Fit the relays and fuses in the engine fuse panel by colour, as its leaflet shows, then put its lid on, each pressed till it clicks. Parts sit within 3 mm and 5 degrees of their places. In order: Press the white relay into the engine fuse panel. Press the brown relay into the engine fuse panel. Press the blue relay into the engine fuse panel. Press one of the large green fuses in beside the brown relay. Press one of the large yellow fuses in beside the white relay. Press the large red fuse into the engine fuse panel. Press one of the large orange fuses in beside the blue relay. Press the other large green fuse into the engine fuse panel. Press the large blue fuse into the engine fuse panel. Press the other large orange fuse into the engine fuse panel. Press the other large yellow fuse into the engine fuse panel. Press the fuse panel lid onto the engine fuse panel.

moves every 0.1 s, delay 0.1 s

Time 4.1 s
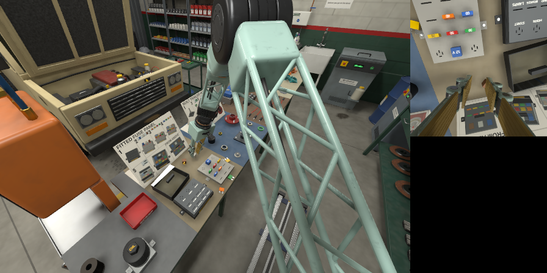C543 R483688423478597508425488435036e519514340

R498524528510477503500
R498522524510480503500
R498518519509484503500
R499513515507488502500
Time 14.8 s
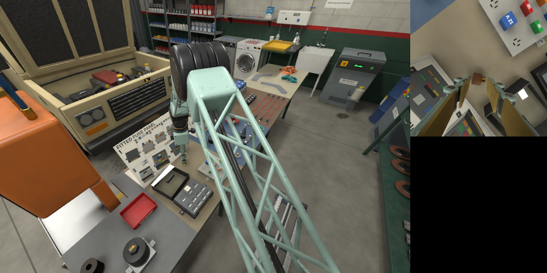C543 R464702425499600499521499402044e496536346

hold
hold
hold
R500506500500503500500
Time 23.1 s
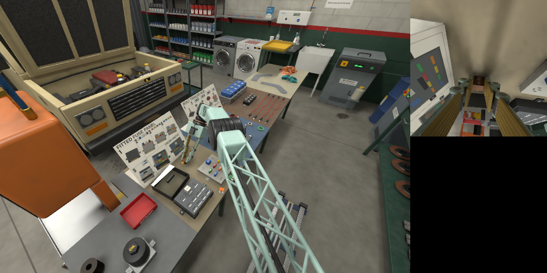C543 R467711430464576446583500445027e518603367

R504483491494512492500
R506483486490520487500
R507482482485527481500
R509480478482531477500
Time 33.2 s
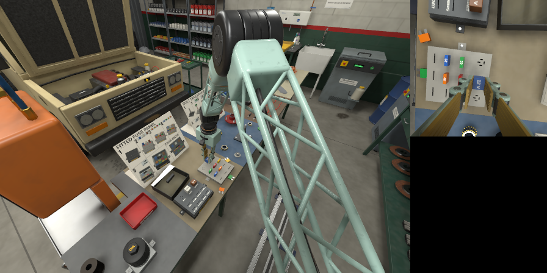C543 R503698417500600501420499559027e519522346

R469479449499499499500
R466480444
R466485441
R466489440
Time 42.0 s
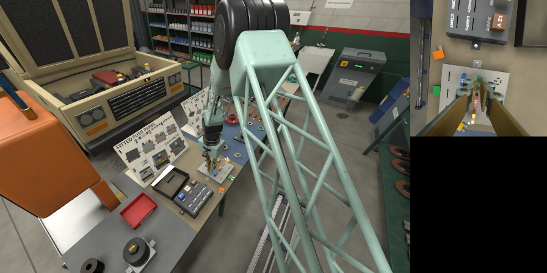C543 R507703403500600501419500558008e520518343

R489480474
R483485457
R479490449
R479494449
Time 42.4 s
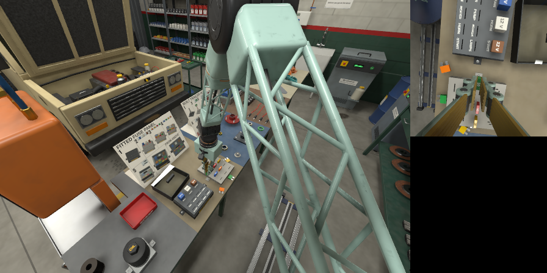C543 R502695390500600502419499558008e517508336

R483498457
R487501468
R492506480
R496508491
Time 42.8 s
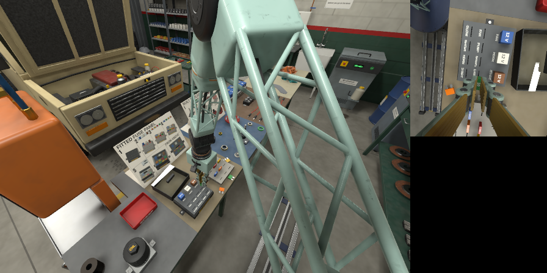C543 R495694373501600502419499558008e509501328

R499506497
hold
hold
hold
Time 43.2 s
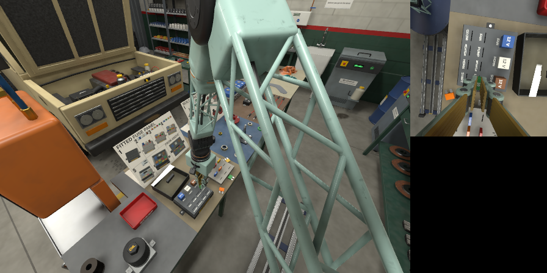C543 R494696371500600500419500558008e508502329

R501501501500501500500
R500503501
R500504501
R500504500
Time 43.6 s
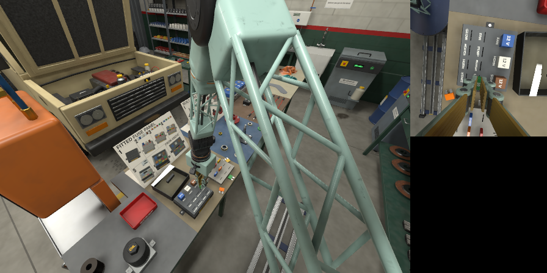C543 R494697371500600500419500559008e508503329

R500503500
R500503500
hold
hold
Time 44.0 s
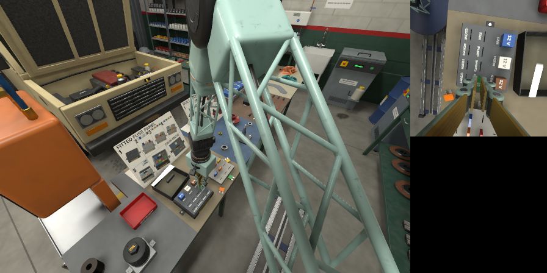C543 R495698371500600501419500559008e508504330

hold
R500505500
R500509500500500500500
R500511500
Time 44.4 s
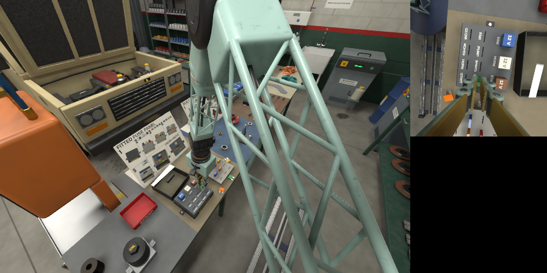C543 R494699372500600501419500559008e508504331

R500511500
hold
hold
R500504500
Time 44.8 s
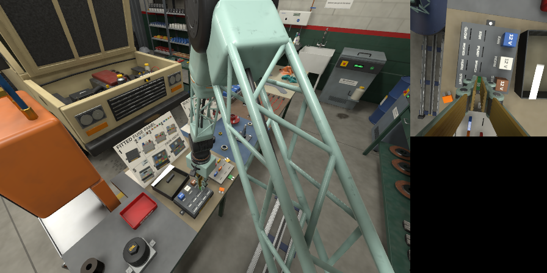C543 R494701372500600500419500559008e508506332

R500501500
R500499500
R500498500
hold
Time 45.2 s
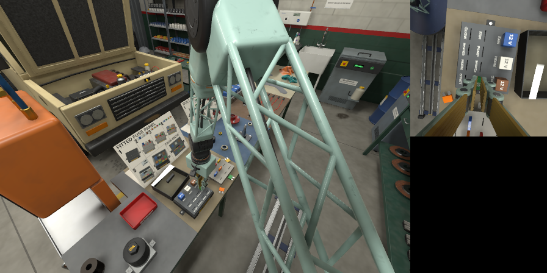C543 R495701371500600501419500559008e508506331

hold
R500498500500500500510
R500498500501500500508
hold
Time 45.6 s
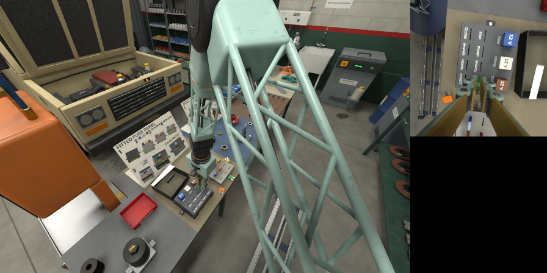C543 R494701372500600500419500559011e508506332

hold
hold
hold
hold
R501493500
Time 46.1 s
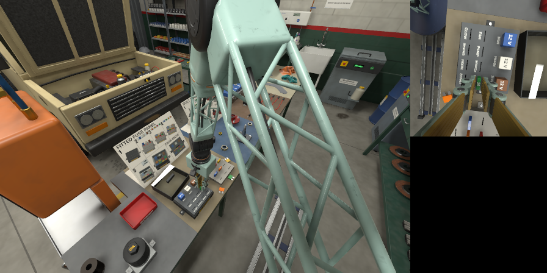C543 R494700372500600500419500559016e508505331

R502485502
R509479511500503500500
R518479523499505500500
R529484536499508500500
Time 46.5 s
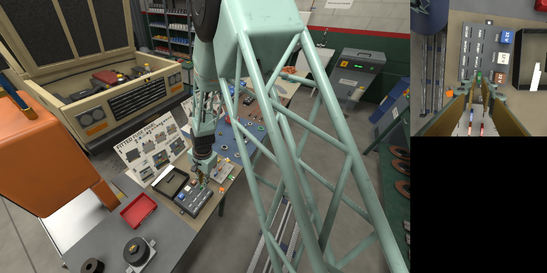C543 R497694375500600501421499561016e511502329

R535490545500510500514
R538497550500511500500
R540502550500511499500
R540507550501511499500
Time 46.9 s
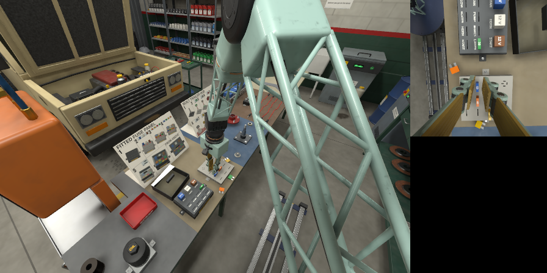C543 R512690394499600499431500572026e523503334

R539512549502511499500
R538518547502510499500
R536522545502510499500
R532523540503509499500
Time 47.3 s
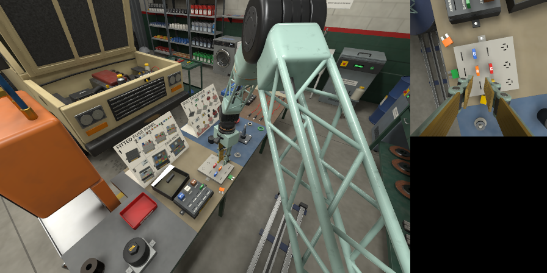C543 R528695414499600498443501582030e535515344

R527522534503507499500
R521519527503506499500
R516516521503505499500
R510512513
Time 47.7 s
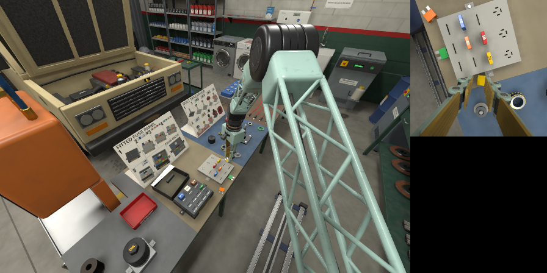C543 R539704428499600498452501588030e543529352

R505508507
R502505503502500499500
hold
hold
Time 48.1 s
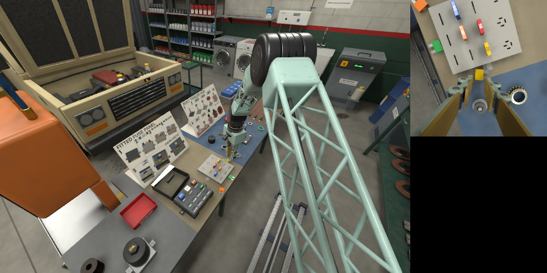C543 R542707431499600500453500588030e545533355

hold
R498504499501497499500
R498509499500494499500
R498511499500495500500
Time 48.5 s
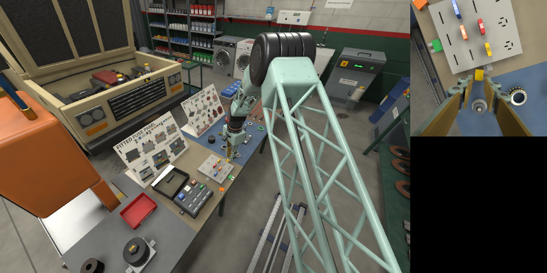C543 R541708431500600501451500587030e544533355

R500509500500498500500
R500505499
hold
R500500500
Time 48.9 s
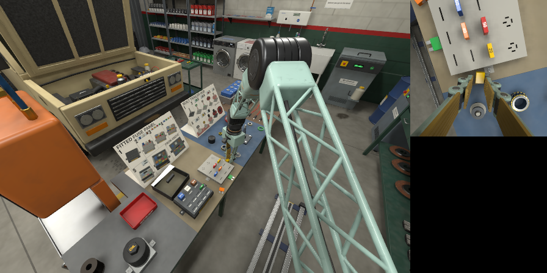C543 R541711431500600500448500585030e544536356

R500500500500500500470
R500500500
hold
hold
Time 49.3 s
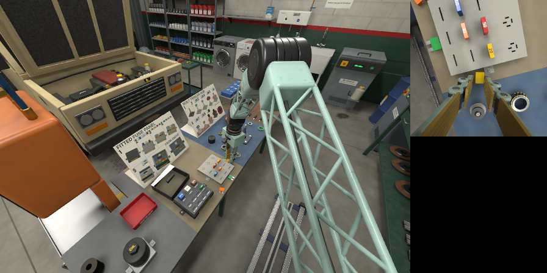C543 R541711431500600500448500585026e543536356

hold
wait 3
R500494500
R500487499500499500500
R498478492500497500500
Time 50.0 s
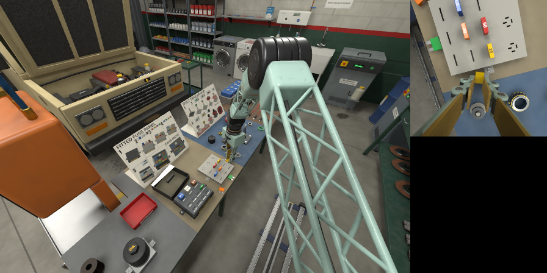C543 R541711431500600500448500585021e543535355

R495476484500494500500
R493483476500491500500
R492494472499489500500
R493505475498491500500
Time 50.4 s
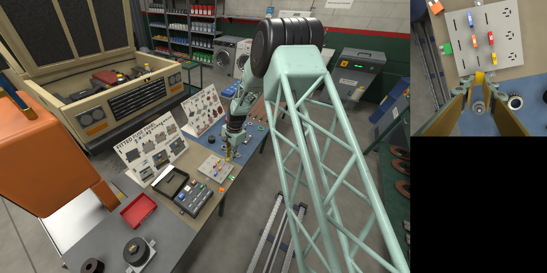C543 R539702425500600502441499581021e542525350

R494510481498494500500
R497512490498496500500
R499509496
R500504500
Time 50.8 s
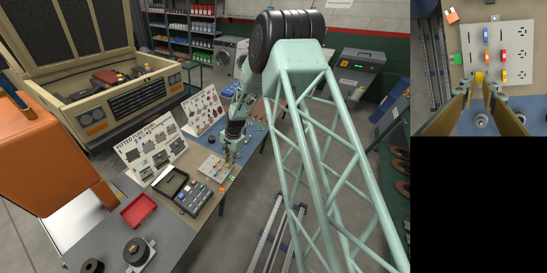C543 R537705416501600501432500574021e541523349

hold
hold
R500500500500500500510
R500500500500500500509
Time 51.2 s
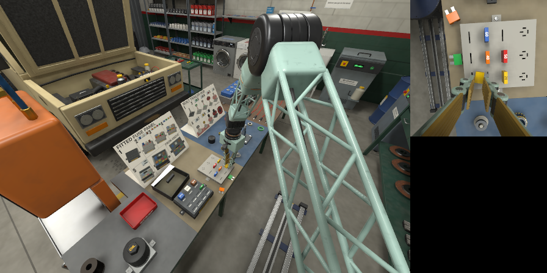C543 R537706416500600500432500574021e541524350

hold
hold
hold
hold
R500497499500496500500
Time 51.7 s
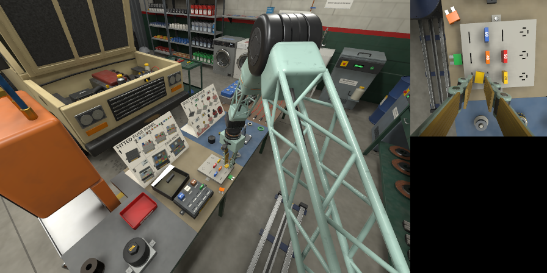C543 R537706416500600500432500574030e541524350

R500493499500490500500
R500493498500479500500
R500497497500469500507
R499500497500463500500
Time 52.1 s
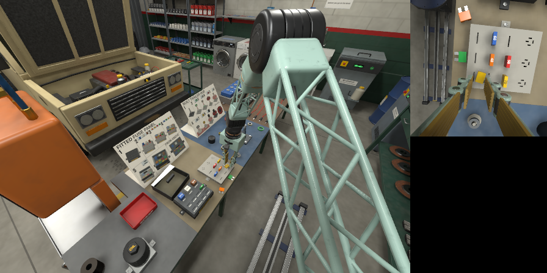C543 R537704415500600500417500556030e541522349

R499500496500461500500
R500499496500460500500
R500499496500459500500
R500499497499460500500
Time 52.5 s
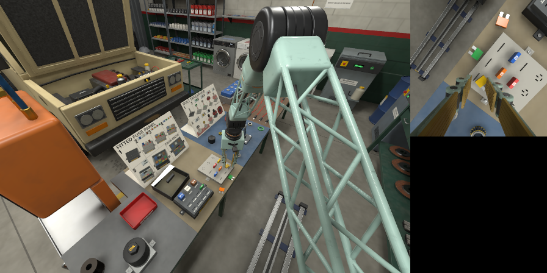C543 R537704414500600501400500500037e541521348

R499500497499462499500
R500501497500465499500
R500500497500471500500
R500500498500478500500
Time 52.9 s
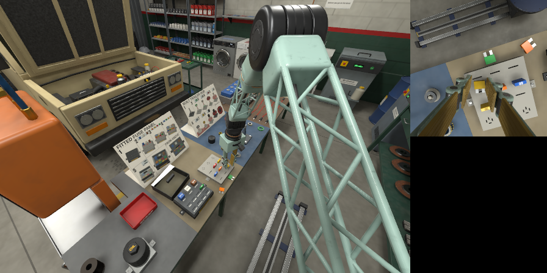C543 R536704412500600501415501447037e540521348

R500500499500486500500
R500500499500492500500
hold
hold
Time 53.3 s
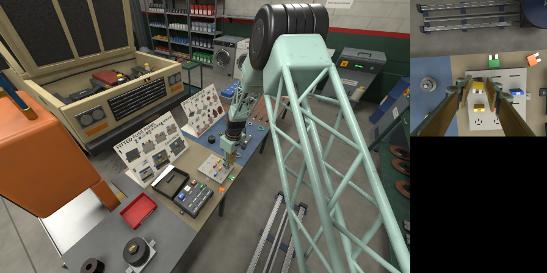C543 R536704412500600501427501432037e540520347

hold
R500505500
R499510500499501500500
R499511500
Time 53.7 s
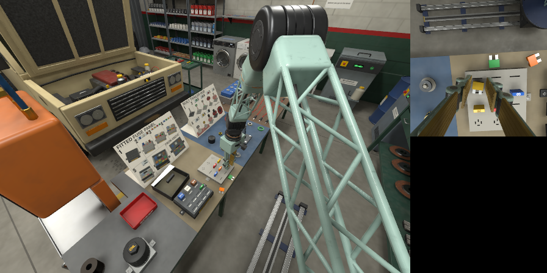C543 R536705412500600500426500432037e540521348

R500507500
hold
hold
R500501500
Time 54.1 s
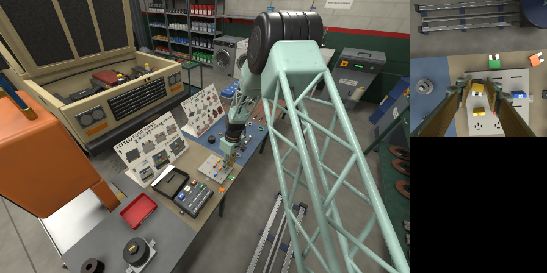C543 R536708412500600500426500433037e540523349

R500501500500500500490
R500501500500500500490
R500501500500500500490
hold
R500501500500500500471
hold
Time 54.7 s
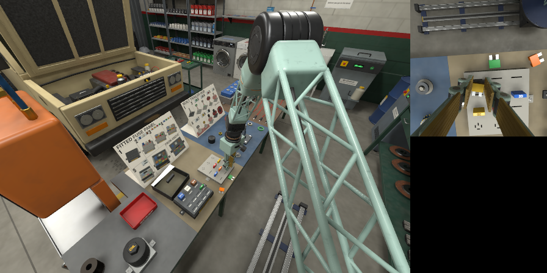C543 R536708412500600500426500433029e540523349

hold
hold
R500493500
R499485499499502501500
R495478493496509503500
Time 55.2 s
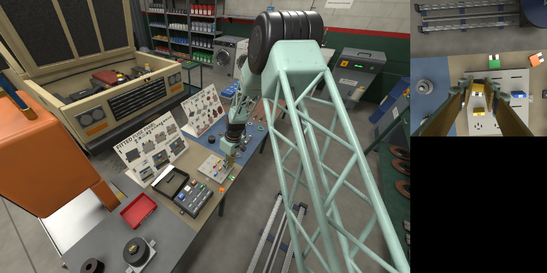C543 R536707412500600500426500433028e540522349

R490478488493516507500
R483480480488524511500
R479483475484530515500
R477485474482532519500
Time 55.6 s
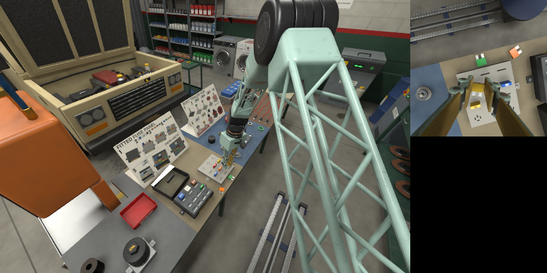C543 R532698407492599493413489452028e543517346

R477486473481532521500
R477488474482529523500
R478490475483527524500
R480492476485525525500
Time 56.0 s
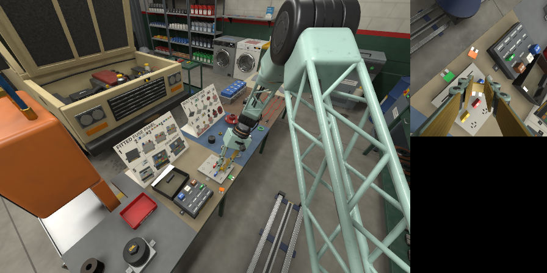C543 R522692395462590480408461500028e553518346

R480493477486524526500
R480494477487523526500
R481495478488523526500
R481497477489524526500
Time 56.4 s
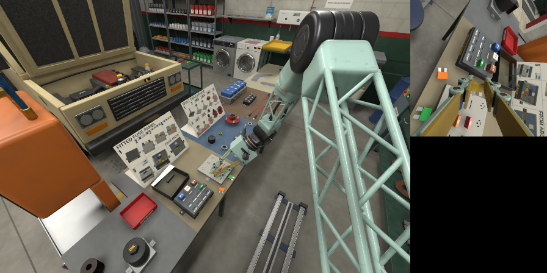C543 R513689385429569484432439540028e567524349

R481498477488525526500
R480499476487525526500
R479501475485526526500
R477503473482527526500
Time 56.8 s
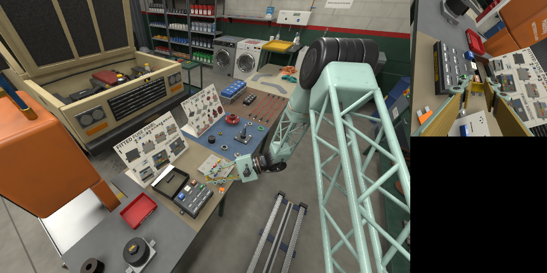C543 R505688375408539504474432569028e579538354

R477505473480528526500
R478507473478526526500
R479509474478523525500
R481510477479519523500
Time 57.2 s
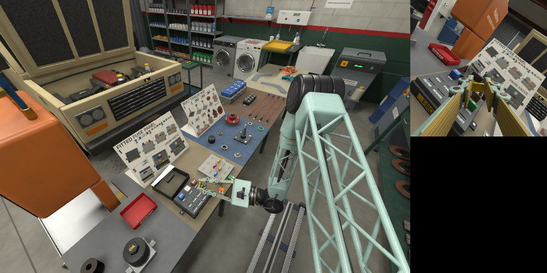C543 R495689363407513535526456586028e579564363

R484509480482517520500
R488512484486513516500
R491515488490509512500
R494515493495505508500
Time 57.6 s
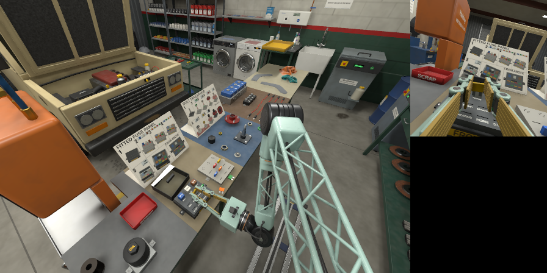C543 R489693355417503555555492583028e565590369

R497512497498502503500
R499507499
R500503500
hold
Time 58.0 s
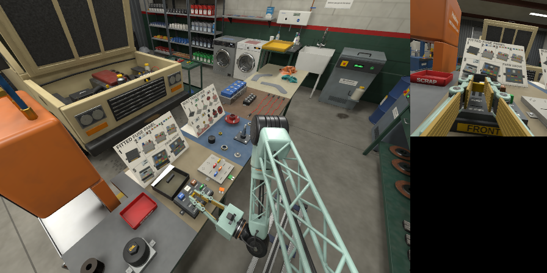C543 R487698353419499558558500581028e560601370

hold
R501501500
R501502500500501500500
R501503500
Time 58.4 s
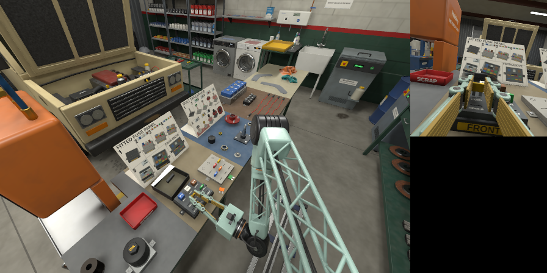C543 R487699353419500558558500581028e560601370

R500504500
R500503500
R500502500
hold
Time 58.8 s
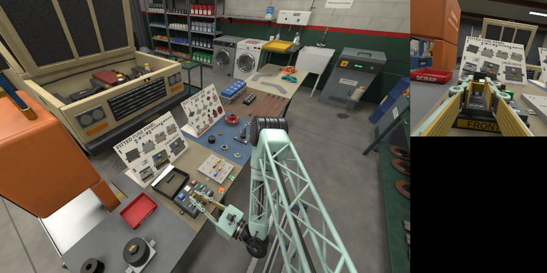C543 R487700353419500559559500581028e560603370

R500501500
hold
hold
R500504500
R500507500
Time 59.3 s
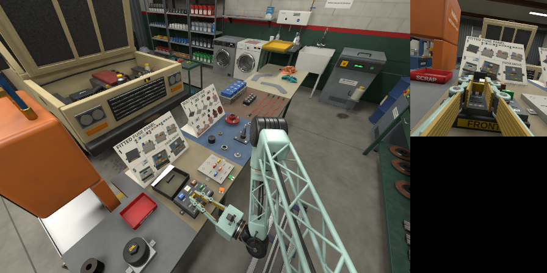C543 R487700353419500559559500581028e560603370

R500509500
R500509500
hold
hold
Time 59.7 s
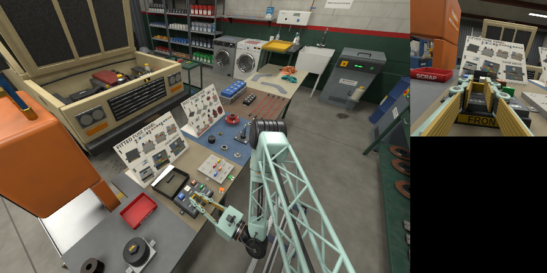C543 R487703353419499559559500581028e560606370

R500501500
R500499500499500499500
hold
hold
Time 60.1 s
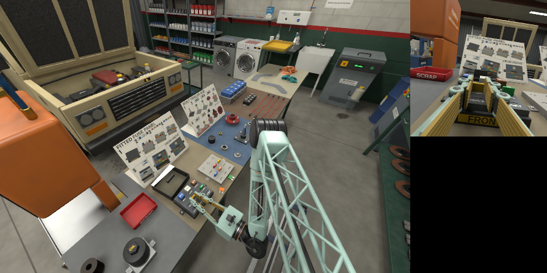C543 R487703353419500559559500581028e560605370

R500499499500500501510
R500499500500500500508
hold
hold
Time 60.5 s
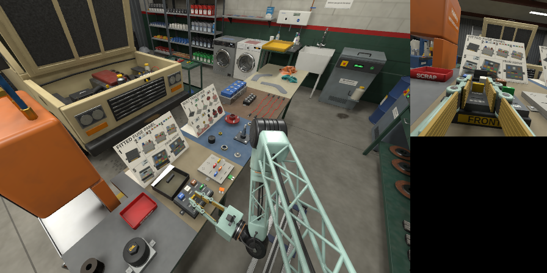C543 R487702353419500559559500581038e560605370

hold
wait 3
R500493500
R500486500
R501482501501498499500
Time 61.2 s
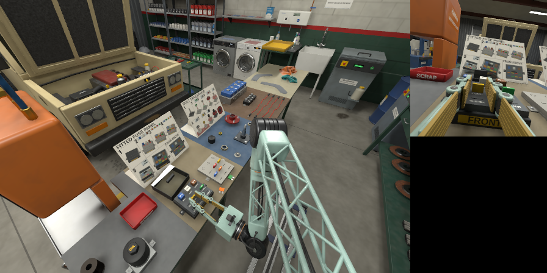C543 R487701353419500559559500581036e560604370

R502483505502496497500
R506485513505490494500
R508488520508484489485
R512490524508480486500
